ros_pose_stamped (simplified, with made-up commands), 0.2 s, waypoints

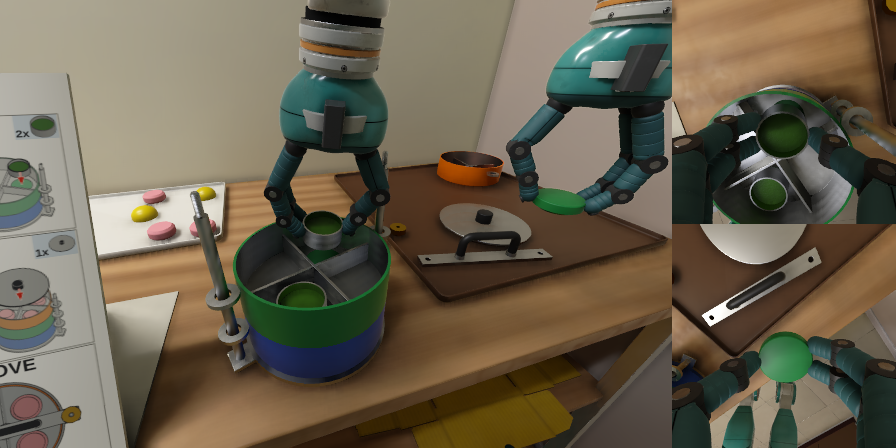R 545 -30 142, 0 -1 -100, 16 -99 1, 38, tips 0 -28 145, 12 27 146, -12 27 146. L 406 186 114, 8 16 -98, 49 -87 -10, 37, tips 0 27 145, 12 -27 147, -12 -26 147. Base. Head 30 30. Camera 187 45 260, 75 43 -50, 50 -87 0
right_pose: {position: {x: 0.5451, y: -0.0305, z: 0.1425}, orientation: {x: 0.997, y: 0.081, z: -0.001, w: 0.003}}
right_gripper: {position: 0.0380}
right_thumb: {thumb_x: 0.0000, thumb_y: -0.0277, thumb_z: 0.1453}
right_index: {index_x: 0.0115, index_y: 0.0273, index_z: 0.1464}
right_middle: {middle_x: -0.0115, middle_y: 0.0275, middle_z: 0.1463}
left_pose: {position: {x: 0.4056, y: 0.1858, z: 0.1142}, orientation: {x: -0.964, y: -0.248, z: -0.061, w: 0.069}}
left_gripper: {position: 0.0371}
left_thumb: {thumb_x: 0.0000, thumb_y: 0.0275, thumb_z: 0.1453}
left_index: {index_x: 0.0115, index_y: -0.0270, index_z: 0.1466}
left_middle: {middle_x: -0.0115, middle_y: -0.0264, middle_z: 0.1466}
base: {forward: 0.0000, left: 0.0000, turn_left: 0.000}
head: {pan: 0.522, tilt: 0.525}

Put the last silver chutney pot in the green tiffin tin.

right_pose: {position: {x: 0.5449, y: -0.0304, z: 0.1430}, orientation: {x: 0.997, y: 0.081, z: -0.001, w: 0.003}}
right_gripper: {position: 0.0233}
right_thumb: {thumb_x: 0.0000, thumb_y: -0.0196, thumb_z: 0.1433}
right_index: {index_x: 0.0115, index_y: 0.0206, index_z: 0.1451}
right_middle: {middle_x: -0.0115, middle_y: 0.0216, middle_z: 0.1449}
left_pose: {position: {x: 0.4062, y: 0.1860, z: 0.1033}, orientation: {x: -0.965, y: -0.244, z: -0.062, w: 0.069}}
left_gripper: {position: 0.0221}
left_thumb: {thumb_x: 0.0000, thumb_y: 0.0178, thumb_z: 0.1425}
left_index: {index_x: 0.0115, index_y: -0.0191, index_z: 0.1447}
left_middle: {middle_x: -0.0115, middle_y: -0.0186, middle_z: 0.1447}
